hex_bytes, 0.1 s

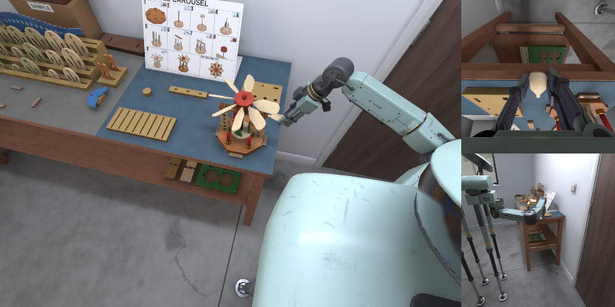R 211 676 559, -39 91 10, -24 0 -97, 32. Base. Camera 1541, 0 86 51, 100 0 0

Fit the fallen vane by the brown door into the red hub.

7CD80679F7FC7F97F3C6A800800800
